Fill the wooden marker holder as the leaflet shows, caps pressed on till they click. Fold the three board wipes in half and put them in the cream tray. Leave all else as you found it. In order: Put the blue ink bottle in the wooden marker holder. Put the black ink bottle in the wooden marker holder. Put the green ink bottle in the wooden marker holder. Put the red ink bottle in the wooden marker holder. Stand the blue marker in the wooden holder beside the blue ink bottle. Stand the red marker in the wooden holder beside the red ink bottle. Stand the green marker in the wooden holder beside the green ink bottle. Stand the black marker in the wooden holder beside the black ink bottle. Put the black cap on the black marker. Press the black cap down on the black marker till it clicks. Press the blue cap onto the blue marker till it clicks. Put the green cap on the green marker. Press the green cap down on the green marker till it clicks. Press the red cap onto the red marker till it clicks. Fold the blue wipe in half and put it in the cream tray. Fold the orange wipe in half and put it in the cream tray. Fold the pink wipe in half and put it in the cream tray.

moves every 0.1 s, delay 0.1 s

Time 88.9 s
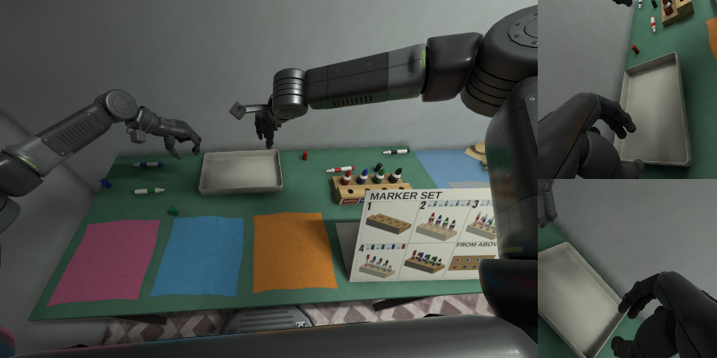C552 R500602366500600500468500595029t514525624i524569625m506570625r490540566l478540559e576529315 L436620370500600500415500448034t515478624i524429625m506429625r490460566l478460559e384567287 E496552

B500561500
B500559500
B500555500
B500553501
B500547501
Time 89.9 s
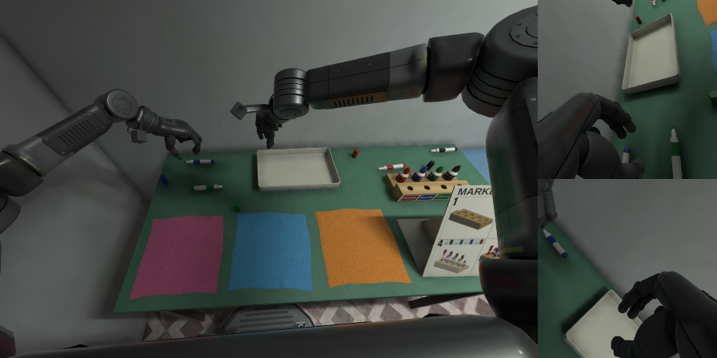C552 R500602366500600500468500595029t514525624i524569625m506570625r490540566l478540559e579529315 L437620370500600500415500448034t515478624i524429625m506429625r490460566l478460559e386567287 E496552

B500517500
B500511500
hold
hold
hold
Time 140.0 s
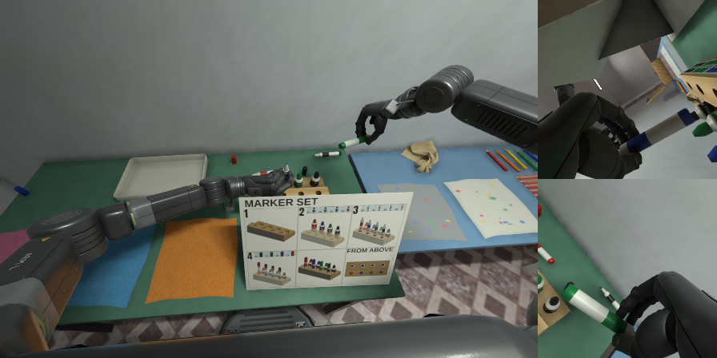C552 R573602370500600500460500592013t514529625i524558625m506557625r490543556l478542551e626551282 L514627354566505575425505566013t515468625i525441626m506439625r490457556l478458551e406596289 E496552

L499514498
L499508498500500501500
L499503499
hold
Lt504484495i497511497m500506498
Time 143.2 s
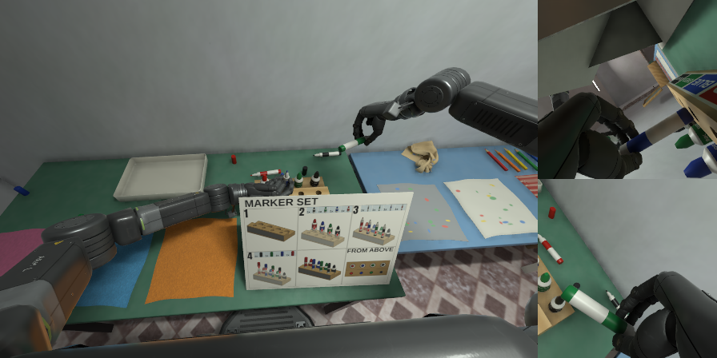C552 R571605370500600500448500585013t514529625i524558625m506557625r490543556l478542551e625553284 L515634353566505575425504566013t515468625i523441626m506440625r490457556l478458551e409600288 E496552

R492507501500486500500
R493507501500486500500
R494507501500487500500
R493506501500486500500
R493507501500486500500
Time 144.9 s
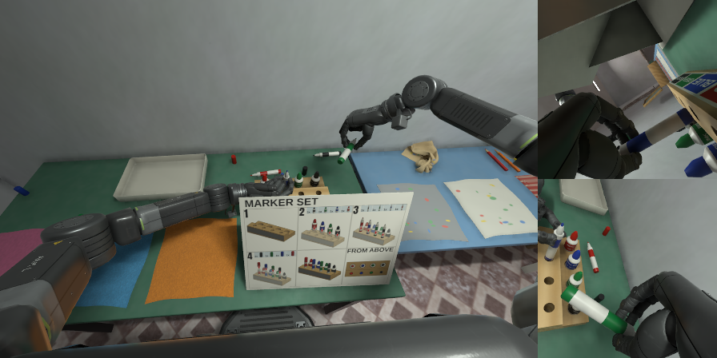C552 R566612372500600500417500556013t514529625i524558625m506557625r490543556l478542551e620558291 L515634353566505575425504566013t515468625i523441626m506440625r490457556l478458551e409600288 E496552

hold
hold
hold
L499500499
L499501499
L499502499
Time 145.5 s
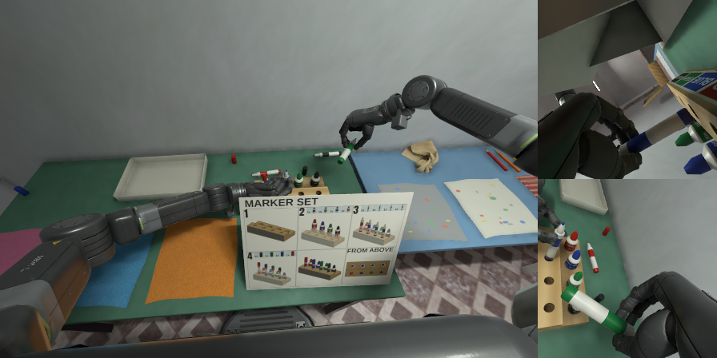C552 R566612372500600500417500556013t514529625i524558625m506557625r490543556l478542551e620558291 L514634353566505575425504566013t515468625i523441626m506440625r490457556l478458551e409600288 E496552

L499502499
L499502499
L499503499
L500503499
L500503499
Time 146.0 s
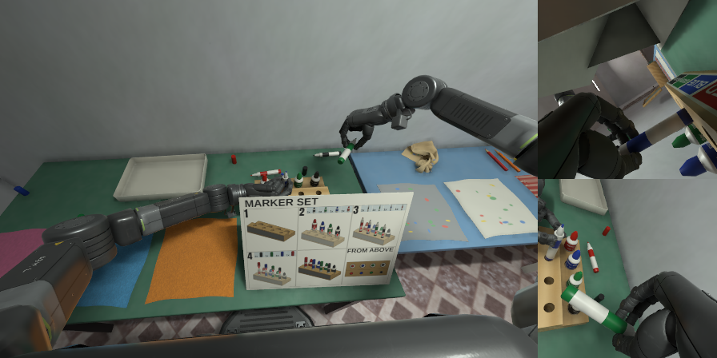C552 R566612372500600500417500556013t514529625i524558625m506557625r490543556l478542551e620558291 L514636353566505575425504566013t515468625i523441626m506440625r490457556l478458551e410601288 E496552

L500503498
L499503498
L499503499
L499503499
L499503499
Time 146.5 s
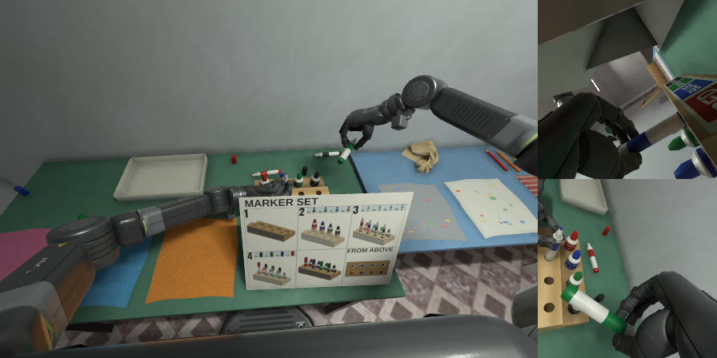C552 R566612372500600500417500556013t514529625i524558625m506557625r490543556l478542551e620558291 L514638353566505575425504566013t515468625i523441626m506440625r490457556l478458551e411602288 E496552

L499502499
hold
hold
L499499499
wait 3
Lt501488496i499507497m499504498
Lt500496499i500503499m500501499
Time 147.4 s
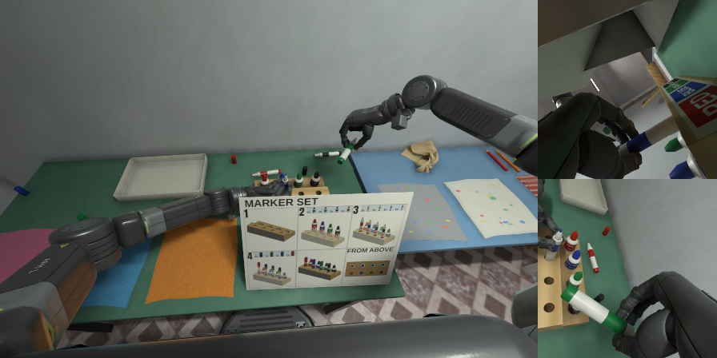C552 R566612372500600500417500556013t514529625i524558625m506557625r490543556l478542551e620558291 L514639353566505575425504566013t515468625i523441626m506440625r490457556l478458551e411602287 E496552

Lt500501500i500499500m500499500
Li500499500m500499500
Lt500502500i499498500m500498500
Lt500502500i500498500m500497500
Lt500505500i500493500m500495500r500501501l500501501
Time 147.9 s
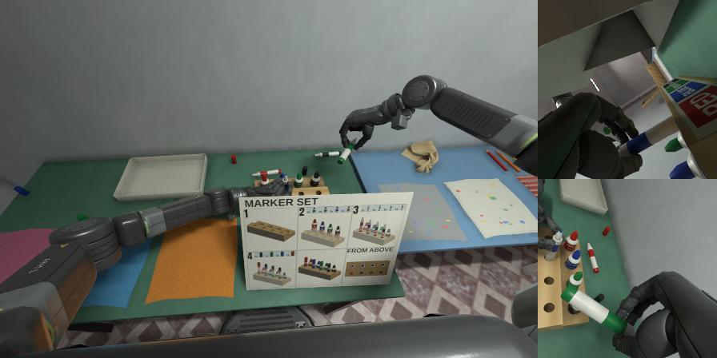C552 R566612372500600500417500556013t514529625i524558625m506557625r490543556l478542551e620558291 L514639353566505575425504566018t515471625i523438626m506437625r490457556l478458551e411602287 E496552

Lt501506500i500492500m500494500r500502504
Lt501504499r500501504l501502505
Lr500501507l501501504
Ll501502504
Rt501516496 Li500500499r500501505l500500504
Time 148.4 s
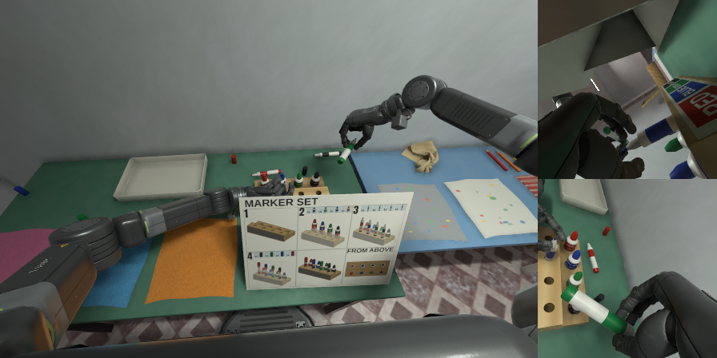C552 R566612372500600500417500556013t514529625i524558625m506557625r490543556l478542551e620558291 L514639353566505575425504566031t515476624i523430626m506431625r490459562l479460555e411602288 E496552

Ll500500504
Lt500500501
hold
hold
Lt500499500
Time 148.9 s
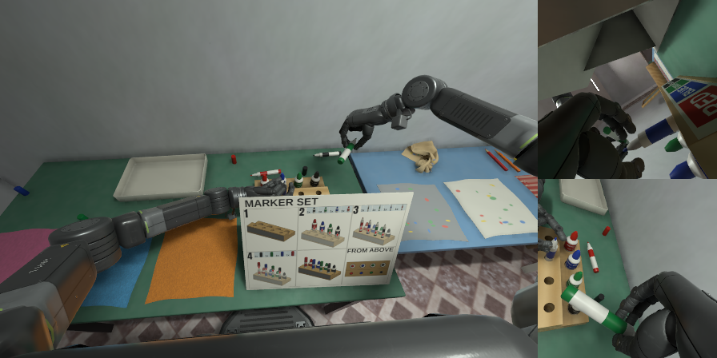C552 R566612372500600500417500556013t514529625i524558625m506557625r490543556l478542551e620558291 L514639353566505575425504566031t515476625i523430625m506431625r490460566l478461559e411602287 E496552

hold
hold
L499496498t500501500i500499500m500499500
L498492498
L497484498
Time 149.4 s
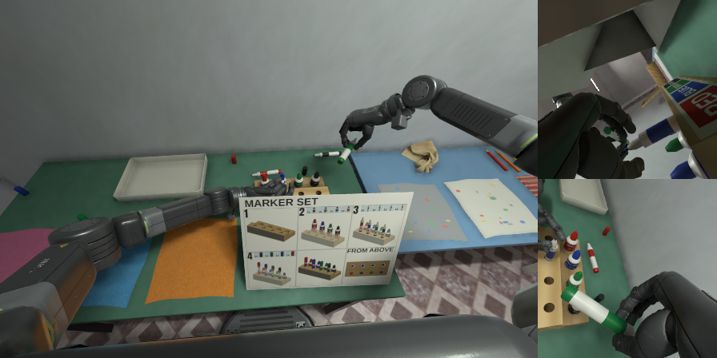C552 R566612372500600500417500556013t514529625i524558625m506557625r490543556l478542551e620558291 L514638353566505575425504566031t515476625i523430625m506430625r490460566l478461559e410602287 E496552

L495478498
L495473497
L494470498499499499500
L495472503497496499500
L496476509494493500500
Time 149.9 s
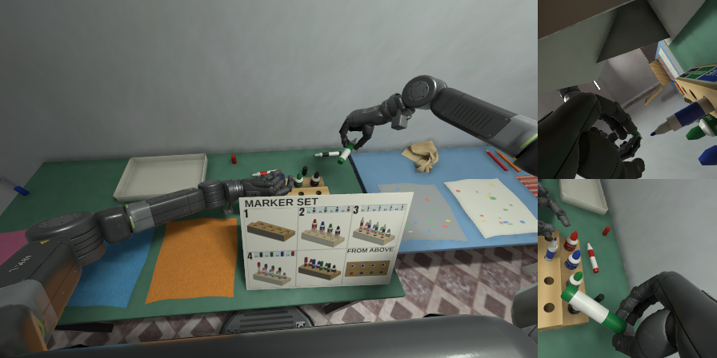C552 R566612372500600500417500556013t514529625i524558625m506557625r490543556l478542551e620558291 L512626353564506576423506564032t515477625i523429625m506430625r490460566l478461559e404596288 E496552

L497482516492490500500
L497487520490488500500
L496490522489486500500
L495491521489485500500
L494491520489485500500
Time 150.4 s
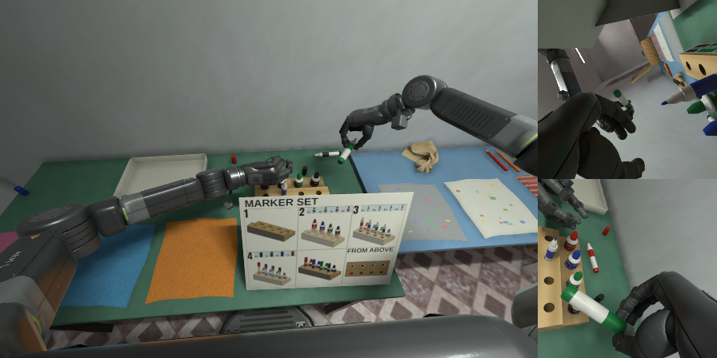C552 R566612372500600500417500556013t514529625i524558625m506557625r490543556l478542551e620558291 L510621363547520586412514545032t515477625i523429625m506430625r490460566l478461559e404593290 E496552

L493492519488486500500
L492493519488486500500
L492493518489486500500
L492494516489486500500
L491494514489486500500
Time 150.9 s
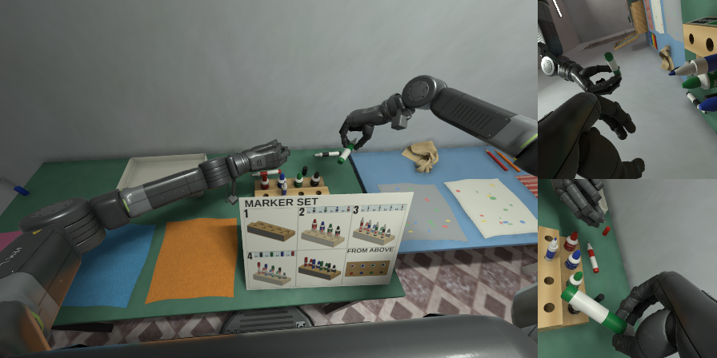C552 R566612372500600500417500556013t514529625i524558625m506557625r490543556l478542551e620558291 L506619373526538589404521520032t515477625i523429625m506430625r490460566l478461559e406592292 E496552

L490495513489485500500
L490495511488485500500
L490495510488486500500e508503503
L489495509489486500500e508502504
L489497507489486500500
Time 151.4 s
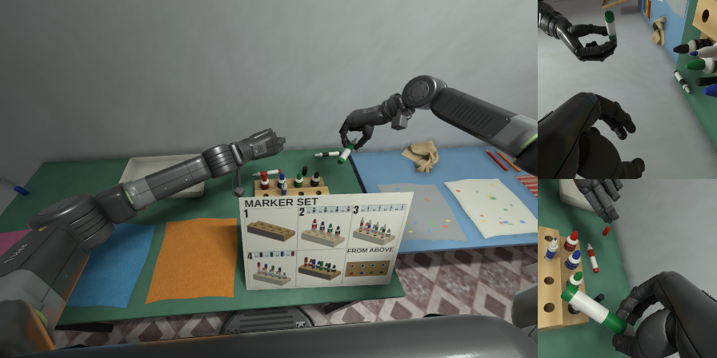C552 R566612372500600500417500556013t514529625i524558625m506557625r490543556l478542551e620558291 L500617379505555583403521492032t515477625i523429625m506430625r490460566l478461559e409592294 E496552

L489496506489486500500
L489496504489486500500
L488496503489485500500
L488496501488485500500
L489495500488486500500
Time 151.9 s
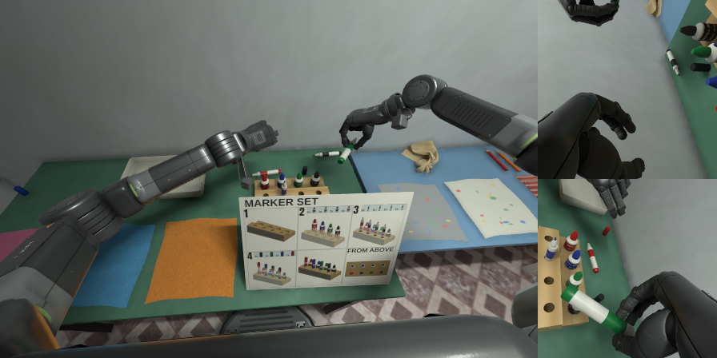C552 R566612372500600500417500556013t514529625i524558625m506557625r490543556l478542551e620558291 L495617381486570570408517465032t515477625i523429625m506430625r490460566l478461559e413591297 E496552

L488496498488486500500
L489496497489486500500
L490495496489485500500
L490495494489485500500
L490495493489486500500
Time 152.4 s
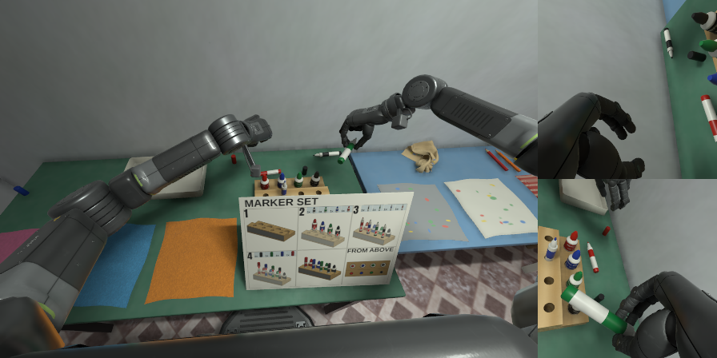C552 R566612372500600500417500556013t514529625i524558625m506557625r490543556l478542551e620558291 L489616379472582549420508441032t515477625i523429625m506430625r490460566l478461559e417589300 E496552

L490496494489486499500
L490498498491485497500
L491501501493485495500
L490504504495485493500
L490505505496484492500
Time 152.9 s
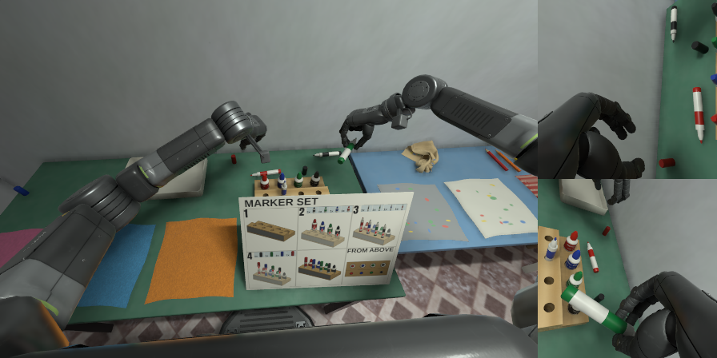C552 R566612372500600500417500556013t514529625i524558625m506557625r490543556l478542551e620558291 L484616378468590529437503422032t515477625i523429625m506430625r490460566l478461559e421588302 E496552

L491506505497484492500
L491505506497484492500
L491506506497484492500
L491506505497484492500
L491506504497484492500
